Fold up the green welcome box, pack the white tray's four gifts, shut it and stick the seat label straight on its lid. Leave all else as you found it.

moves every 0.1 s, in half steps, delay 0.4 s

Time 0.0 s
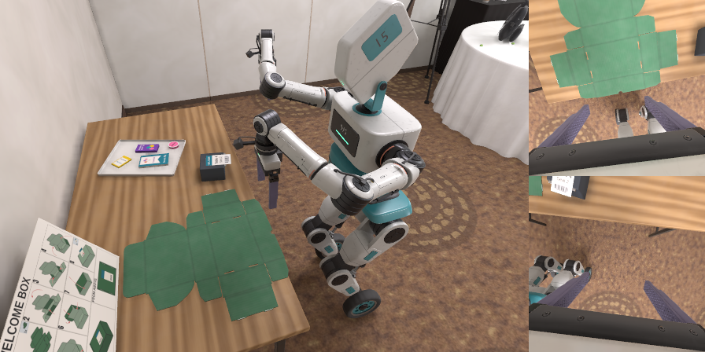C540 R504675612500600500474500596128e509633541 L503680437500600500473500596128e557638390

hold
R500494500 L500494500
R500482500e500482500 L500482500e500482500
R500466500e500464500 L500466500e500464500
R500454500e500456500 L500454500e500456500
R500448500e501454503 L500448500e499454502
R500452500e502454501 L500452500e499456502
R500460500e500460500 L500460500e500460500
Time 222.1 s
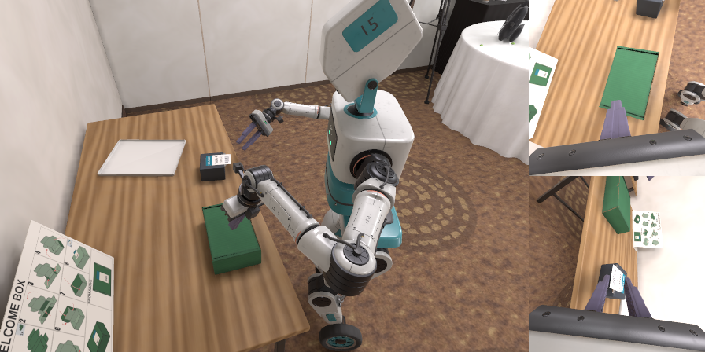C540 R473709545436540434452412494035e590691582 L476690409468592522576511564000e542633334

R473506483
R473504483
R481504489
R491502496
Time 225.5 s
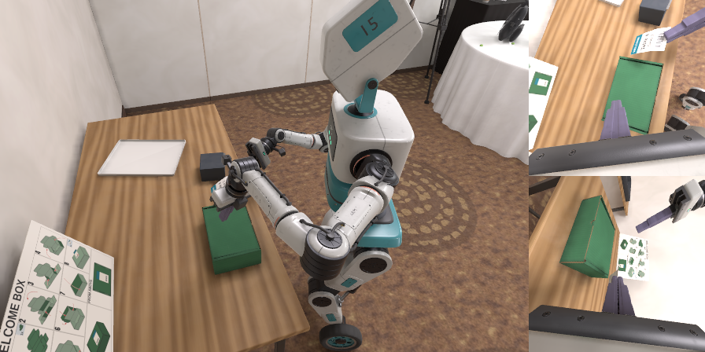C540 R472699472438528427466406492000e574711554 L467690418468592522576511564000e531631341

R514500416500496500500e493508437
R512500437
R508500466500498500500
hold
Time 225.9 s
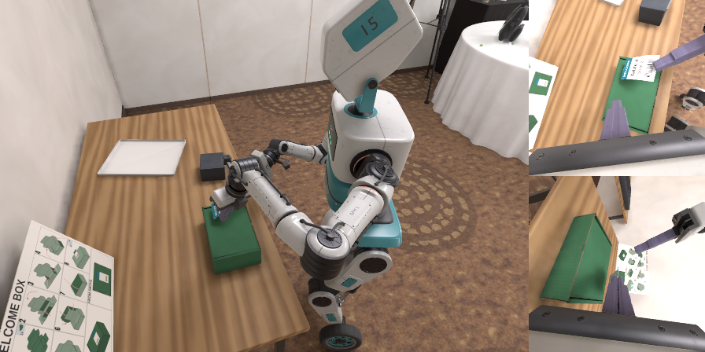C540 R475698449440528425467406491000e570715537 L467690418468592522576511564000e531630341

hold
hold
hold
R499522502 L496508509
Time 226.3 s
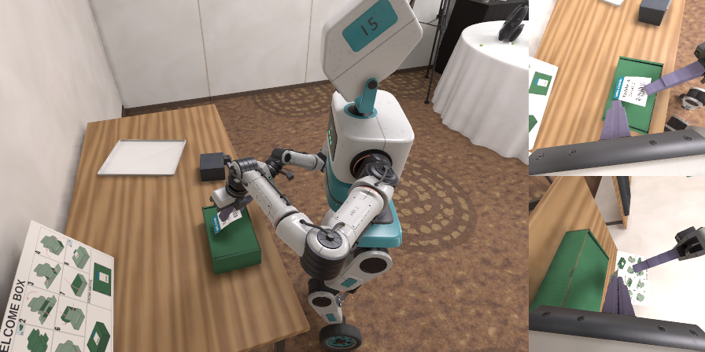C540 R478698435442528424467406490000e569716526 L467690418468592522576511564000e531631341

R501542503 L490516520
R502540501 L485524531
R504530500 L483528536
R508526502e517502506 L482530538
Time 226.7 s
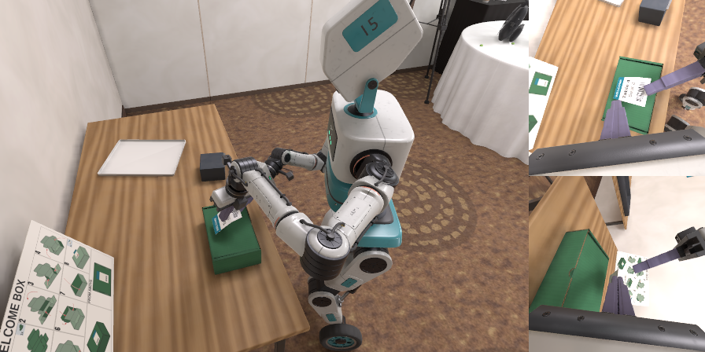C540 R478698435442528424467406490000e569716526 L467690418468592522576511564000e531631341

R510524503e520502505 L483532536
R509522504e516502508 L488538530
R509524504e515502510 L490544522
R510524503 L494548513
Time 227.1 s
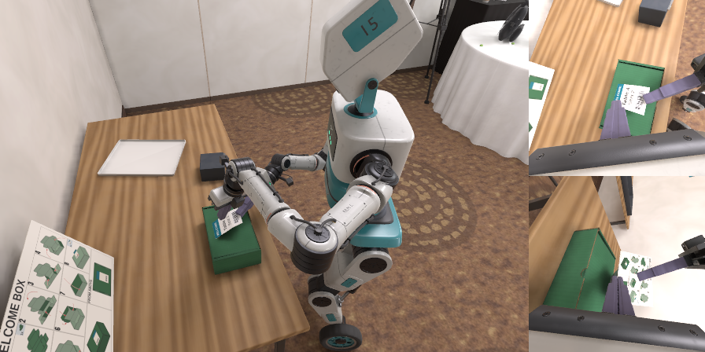C540 R478706435442528424467406490000e572717529 L465695424469592522576511564000e525631345

R508522502 L498550504
L502546501
R502504501 L504540500
L503532499
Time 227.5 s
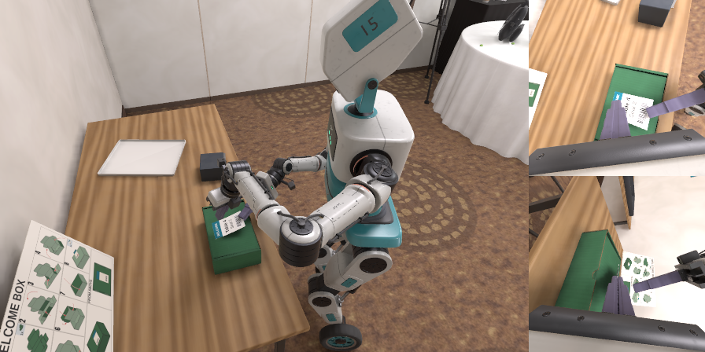C540 R481712436442528424467406490000e576717530 L461704431469592522576511564000e519634351

L500524500
L500520500
R500500500498500499514 L500516500
L500514500
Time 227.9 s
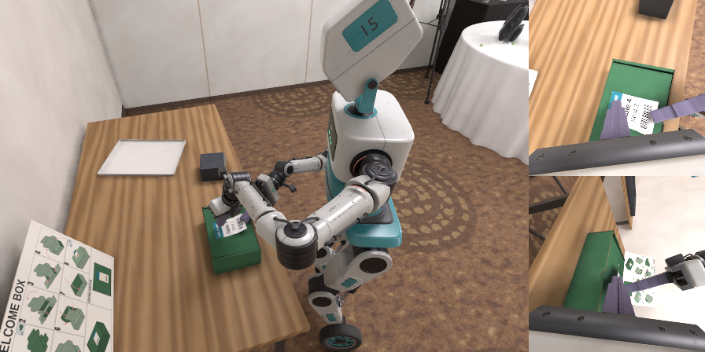C540 R482715436442528424467406490000e578717532 L462714431469592522576511564000e518639352

hold
hold
R502500501
R508498506
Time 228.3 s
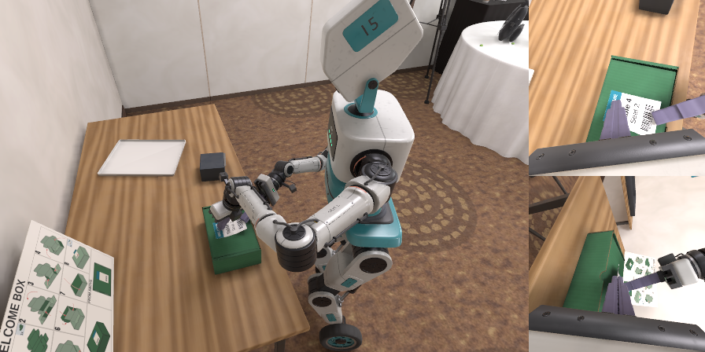C540 R482715436442528424467406491000e578717532 L462717431468592522576511564000e518640352

R515494514
R518492518
R518492518
R518492518
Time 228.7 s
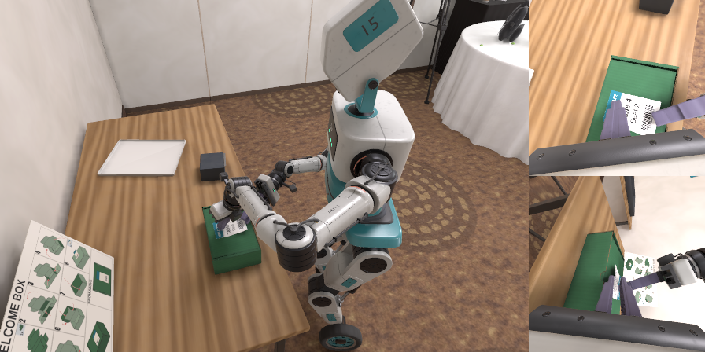C540 R482715436442528423467406491014e578717532 L462717431468592522576511564000e518640352

R514490522500500500517 L500508500
R496480549502500496500e493492537 L500496500
R477470580503498490535e472484558 L506482501
R470464594503498490500 L527478509
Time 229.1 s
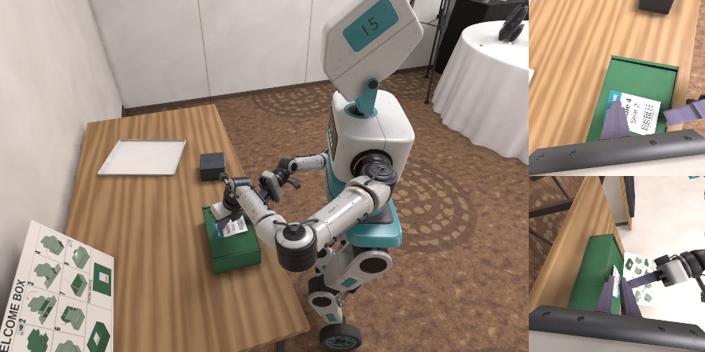C540 R486713440442528423467406491014e582717535 L462717431468592522576511564000e518640352

R471464593504500491514 L550488515
R474468576503500493500 L560496518
R479476558501500494500 L558500517e504496497
R489488532 L535510510e499498502
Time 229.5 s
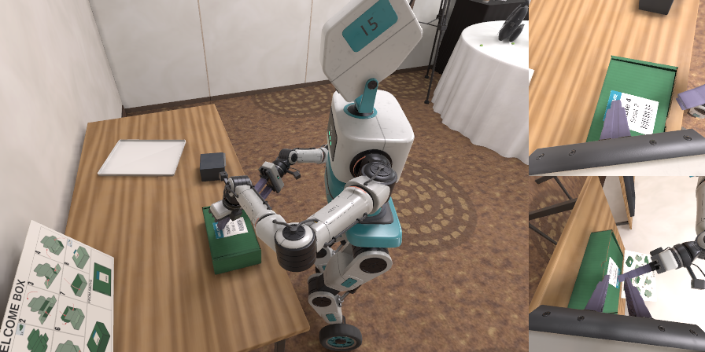C540 R486709451443531424464407490046e581715544 L462716431469592522576511564000e518640352

L512520503
R498500499 L502520501
L500516500
L500510500
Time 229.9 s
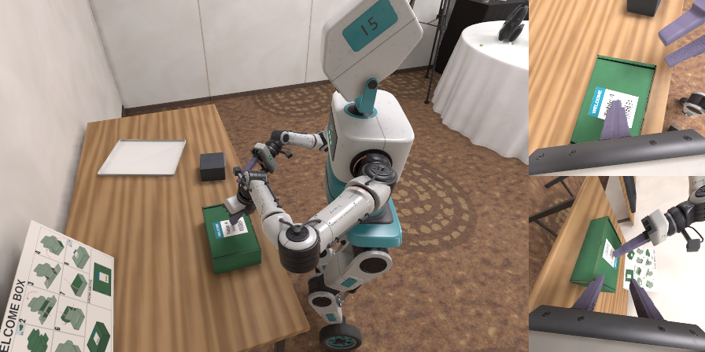C540 R480702468445536424458410488060e573709558 L474714435468592522576511564000e520639350

R500500500 L500504500
L500490500
L493478497
L460480487
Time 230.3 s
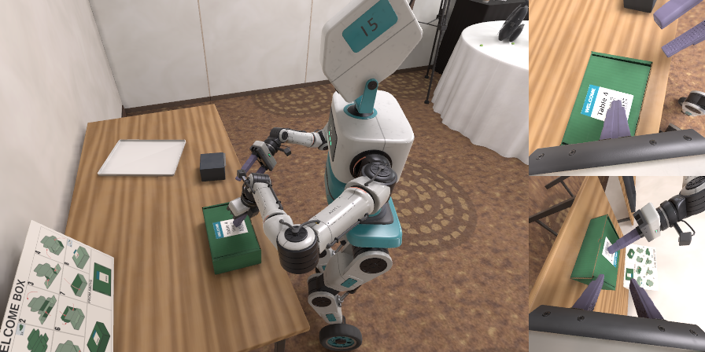C540 R480701469445536424458410488060e573709559 L476718435468592522576511564000e519640350

L425490480
L412496475
L416500475e486498515
Re503500495 L450510485e490498511
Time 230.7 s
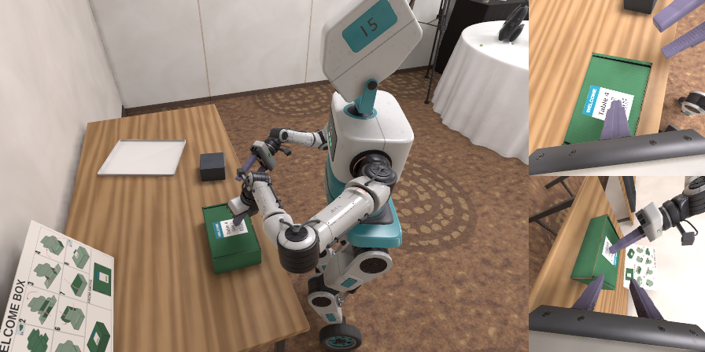C540 R480701469445536424458410488060e573709559 L475716435468592522576511564000e520639350

L485520495
L498520499
L500516500
hold
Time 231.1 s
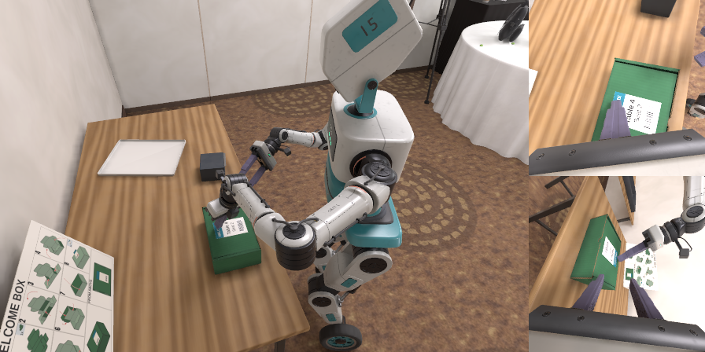C540 R480701469445536424458410488060e573708559 L457714430469593522576510564000e518639352

L502508501
L506488501
L513462502500500500514
L521432499500500500507
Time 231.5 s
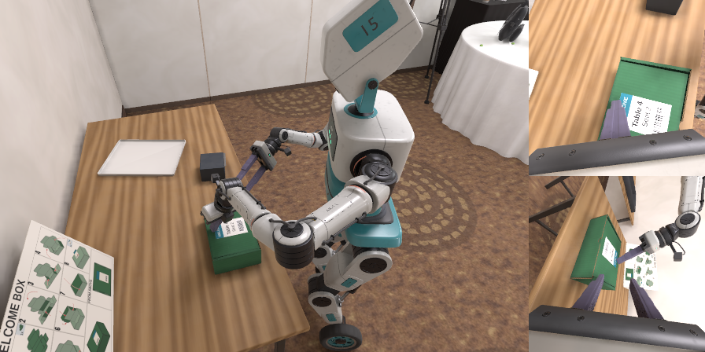C540 R480701469445536424458410488060e573709558 L455717430468592522576511564000e517640353

L533422491500500500519
L548436474
L563454457500500500534e553480454
L571466450
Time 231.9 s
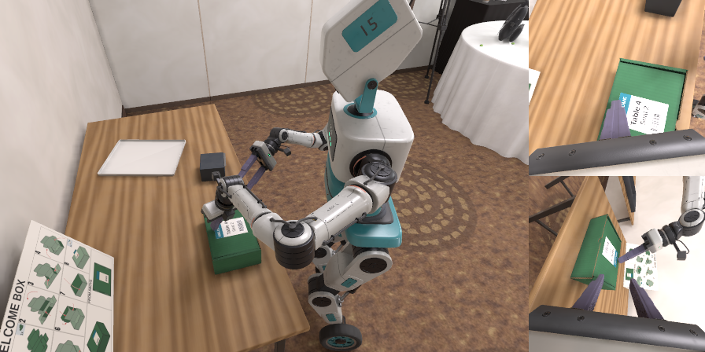C540 R480702469445536424458410488060e573709558 L456713430468592522576511564000e518638352

L572470448501500498537
L572472446499500497500
L570472447498500499509
L558476457
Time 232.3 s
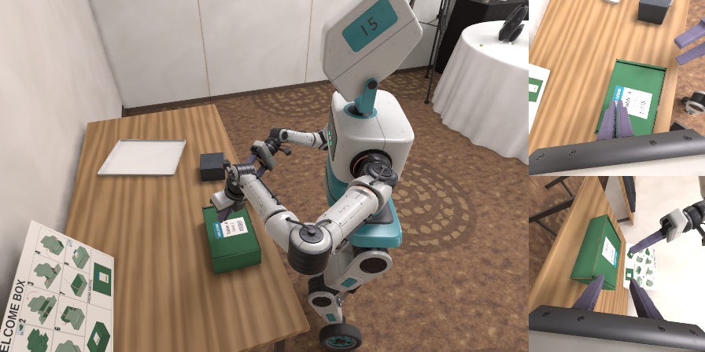C540 R480701469445536424458410488060e573709558 L467699424468592522576512564014e526633344

L545482466
L525492481
hold
L502500501
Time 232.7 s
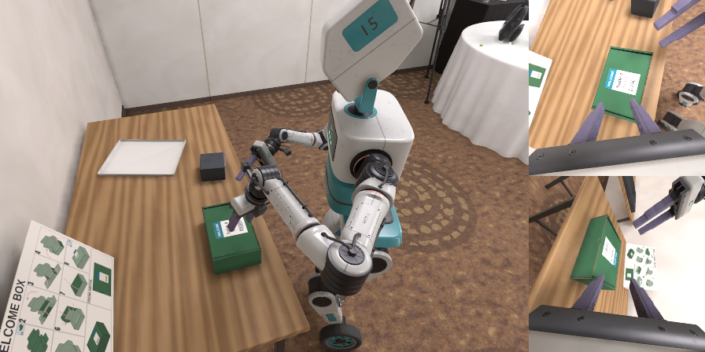C540 R480701469445536424458410488060e574709558 L483692413467592522576512564060e543634333

hold
L500500500
hold
hold
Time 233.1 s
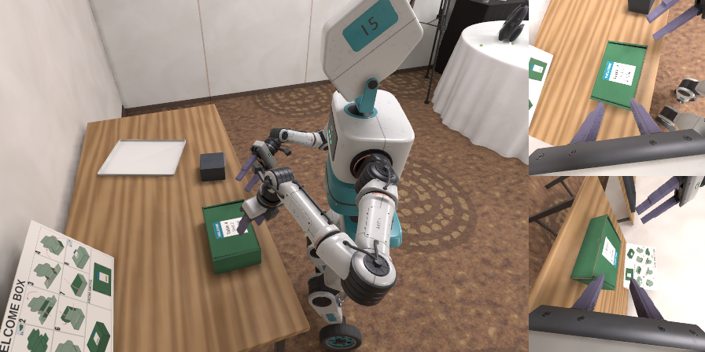C540 R480701469445536424458410488060e574709558 L489690408467592522576512564060e551635330

hold
hold
hold
hold
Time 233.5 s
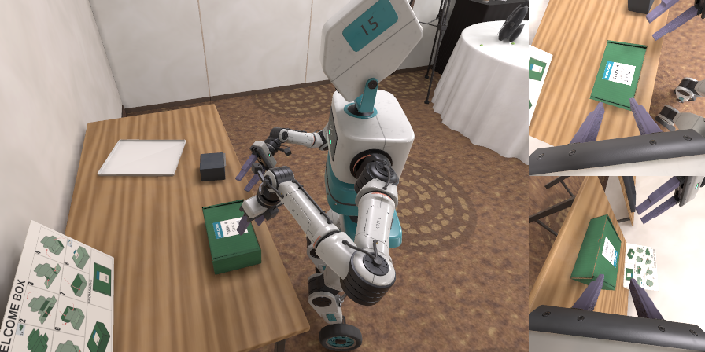C540 R480701469445536424458410488060e574709558 L489690408468592522576512564060e551635330

hold
hold
hold
hold
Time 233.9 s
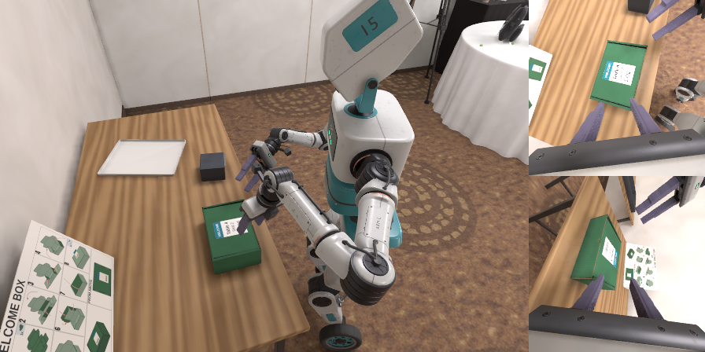C540 R480701469445536424458410488060e574709558 L489690408468592522576512564060e551635330

done
